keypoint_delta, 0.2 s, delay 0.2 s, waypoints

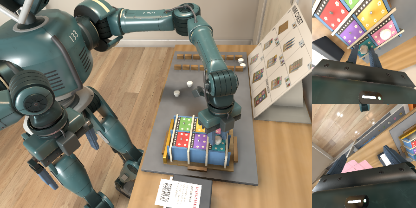R -236 449 312, 0 100 0, 60 0 80, 110. L 118 599 471, 0 100 -1, 91 0 42, 31. Base. Camera 706, -8 68 73, 99 11 0

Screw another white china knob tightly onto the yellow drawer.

R500500500 L495467514503500508499500491 B500500500
